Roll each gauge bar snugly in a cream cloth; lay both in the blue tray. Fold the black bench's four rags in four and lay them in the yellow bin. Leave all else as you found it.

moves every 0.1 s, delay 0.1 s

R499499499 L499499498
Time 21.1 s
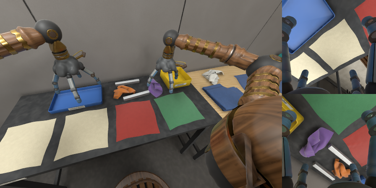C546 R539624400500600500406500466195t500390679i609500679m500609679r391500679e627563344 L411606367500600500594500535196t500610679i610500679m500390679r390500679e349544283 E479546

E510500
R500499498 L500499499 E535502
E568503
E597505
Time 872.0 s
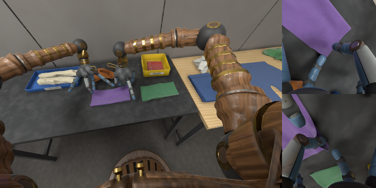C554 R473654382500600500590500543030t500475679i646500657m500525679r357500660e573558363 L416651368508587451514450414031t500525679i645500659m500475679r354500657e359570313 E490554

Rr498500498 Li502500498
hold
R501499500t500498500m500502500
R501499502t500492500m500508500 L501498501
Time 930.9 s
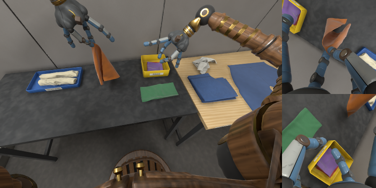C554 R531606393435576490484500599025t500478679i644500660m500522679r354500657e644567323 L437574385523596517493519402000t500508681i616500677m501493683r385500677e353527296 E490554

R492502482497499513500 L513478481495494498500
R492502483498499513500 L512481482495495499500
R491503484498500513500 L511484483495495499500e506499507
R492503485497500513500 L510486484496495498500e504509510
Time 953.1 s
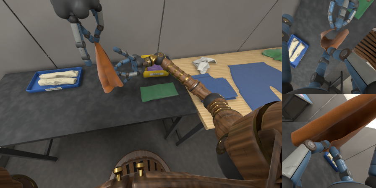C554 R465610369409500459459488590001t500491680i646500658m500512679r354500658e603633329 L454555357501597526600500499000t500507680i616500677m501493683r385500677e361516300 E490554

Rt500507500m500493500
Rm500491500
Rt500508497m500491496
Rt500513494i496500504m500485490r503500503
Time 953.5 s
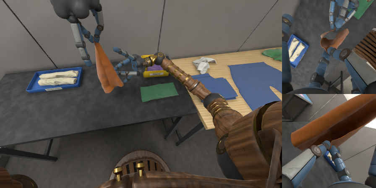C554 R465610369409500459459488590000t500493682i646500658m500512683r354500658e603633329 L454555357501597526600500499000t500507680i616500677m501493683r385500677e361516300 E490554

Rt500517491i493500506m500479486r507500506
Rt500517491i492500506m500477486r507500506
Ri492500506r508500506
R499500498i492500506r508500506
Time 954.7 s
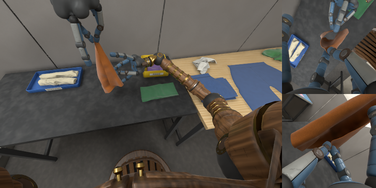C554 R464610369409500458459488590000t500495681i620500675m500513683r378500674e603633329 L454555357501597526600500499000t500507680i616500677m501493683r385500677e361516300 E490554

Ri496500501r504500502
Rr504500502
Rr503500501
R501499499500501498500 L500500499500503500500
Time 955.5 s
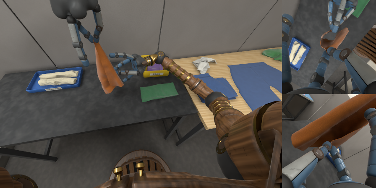C554 R465609369408504460460490591000t500495681i615500677m500513683r385500677e605630330 L453555357503597526599500490000t500507680i616500677m501493683r385500677e360518300 E490554

R504498500499500495500e508485507 L496501500501510500500
R505497500499501495500e509485506 L496502500501511500500
R505496500500501494500 L496502500500511500500
R505497499500501493500 L495502500500511500500
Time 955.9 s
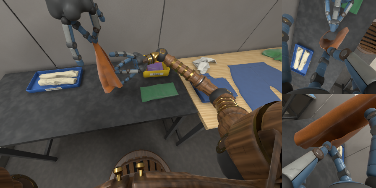C554 R467609369409511461460495592000t500495681i615500677m500513683r385500677e609625332 L451556358507596525597500474000t500507680i616500677m501493683r385500677e358523300 E490554

R506497500500502493500 L494502501500512500500
R506495500500501492500 L493503501500513500500
R506494500501501491500 L493504501500513500500
R506494501503501490500 L492504502499513501500e494508497
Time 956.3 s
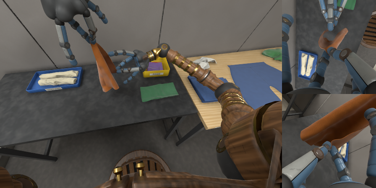C554 R469608370410522462461500592000t500495681i615500677m500513683r385500677e614617334 L449557359512597523590500456000t500507680i616500677m501493683r385500677e355530301 E490554

R506493501504501489500 L491504502499514501500e494500492
R506491501505501487500 L489505502499514501500e493505494
R506490501505502486500 L488506503499513500500e494514499
R505489502506501485500 L487507504499513500500e495516501
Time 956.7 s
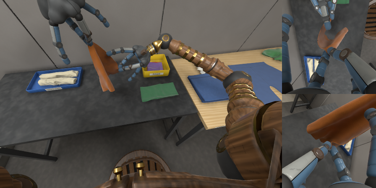C554 R472605371415540466463501593000t500495681i615500677m500513683r385500677e618601339 L445560360515597519578500438000t500507680i616500677m501492683r385500677e352532298 E490554

R504488502507501484500 L486509503499514502500e495507497
R504487502508501483500 L486509503499513502500e496497493
R505488501508501483500 L486509503498512502500e497501496
R504488501507501483500 L486510503498513502500e498509501
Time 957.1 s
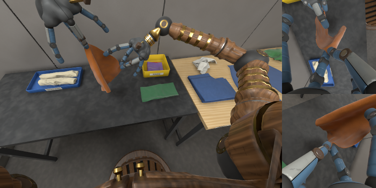C554 R475601373427563473465500594000t500495681i615500677m500513683r385500677e619577345 L439564362517598514564500423000t500507680i616500677m501492683r385500677e349535296 E490554

R503487501507500482500e482442510 L486512504499513503500e498504499
R503488502507500482500e478444508 L485514505499511504500e498496496
R503488502506501483500e476450506 L484514503498510504500e499499498
R502487501506501484500e474456505 L486514503498509503500e499506502
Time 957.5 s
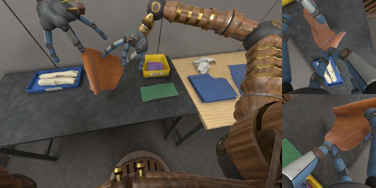C554 R477597374447583481466500594000t500495681i615500677m500513683r385500677e613551349 L432570364514599508548500412000t500507680i616500677m501492683r385500677e348536294 E490554

R501487502506500485500e473460504 L487514504499508503500e500507503
R500489502505500486500e473464503 L489513503499507504500e501497500
R500490501505501487500e473471502 L491512502499505504500e502488497
R501490500505501488500e475483505 L492509502499504503500e503491499
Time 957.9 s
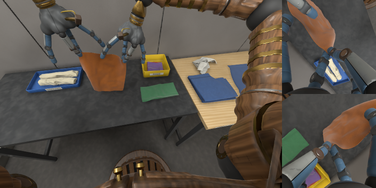C554 R478593376466593488467500594000t500495681i615500677m500513683r385500677e602533350 L426577366510599504537500407000t500507680i616500677m501493683r385500677e348537293 E490554

R501491500504500489500e476494507 L493508502499503503500
R500493501503500490500e477493506 L495508502499501503500
R500494500503501491500e478496506 L495508502500501503500
R500493500503501491500e480498506 L495507501500501503500
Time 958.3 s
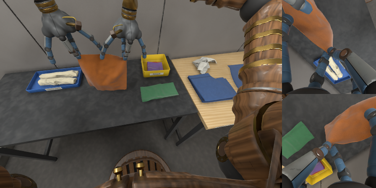C554 R479589376484598495468500595000t500495681i615500677m500513683r385500677e591526352 L422581368505600502533500406000t500507680i616500677m501493683r385500677e348534293 E490554

R499494500503500492500e480500506 L497507500499501503500
R499494500503500493500e481501506 L498506501
R500495500503500493500e483501505 L498505501500500502500
R500495499502500494500e483502505 L498504501500500502500
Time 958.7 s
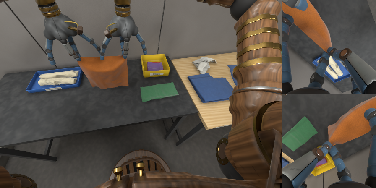C554 R478587377493600498468500595000t500495681i615500677m500513683r385500677e585526354 L421584369503600501532500405000t500507680i616500677m501493683r385500677e349535294 E490554

R500496499502501495500e485503505 L499503500500501502500
Re490503503
R501499499501500499500
hold
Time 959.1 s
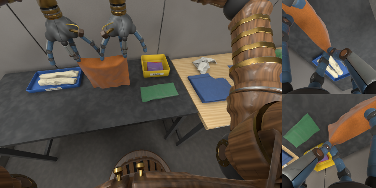C554 R478586377500600500469500595000t500495681i615500677m500513683r385500677e580526355 L420586369500600500532500405000t500507680i616500677m501493683r385500677e349535294 E490554

hold
hold
hold
R502499499 L502499499
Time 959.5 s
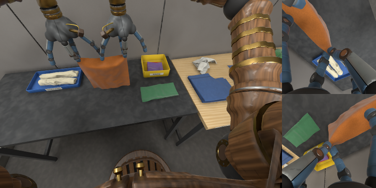C554 R478586377500600501469499595000t500495681i615500677m500513683r385500677e580526355 L420586369500600500532500405000t500507680i616500677m501493683r385500677e349535294 E490554

R503499499 L503499499
hold
hold
hold
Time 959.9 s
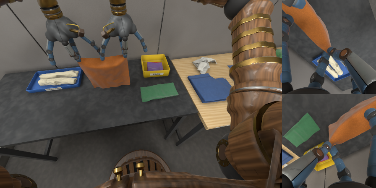C554 R479586377500600501469499595000t500495681i615500677m500513683r385500677e581526355 L420586369500600500532500405000t500507680i616500677m501493683r385500677e349535294 E490554

hold
hold
hold
hold
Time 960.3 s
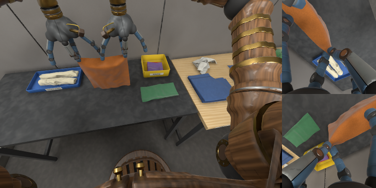C554 R479586377500600501469499595000t500495681i615500677m500513683r385500677e581526355 L420586369500600500532500405000t500507680i616500677m501493683r385500677e349535294 E490554

hold
R501504502 L500503501
R501508504 L500508504
R501510504 L500510504
